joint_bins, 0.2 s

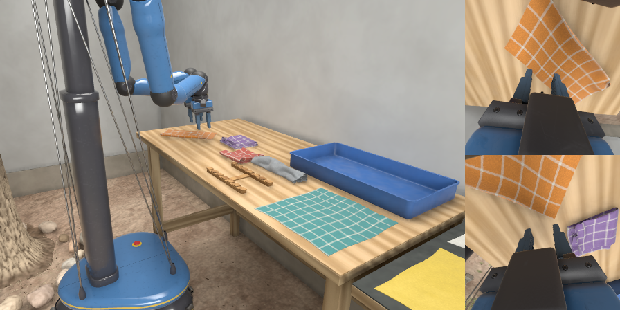R joints -38 8 93 -3 -97 -41, 421 34 76, 9 0 -100, 97 -21 8, 41. L joints -6 0 103 1 -98 -96, 449 171 79, 9 -3 -100, -97 21 -9, 40. Torso joints 766. Base. Camera -331 -1378 478, 52 79 -32, 84 -54 1

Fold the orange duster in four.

130 134 119 131 128 146 111 125 140 112 129 126 112 110 128 128 128 128
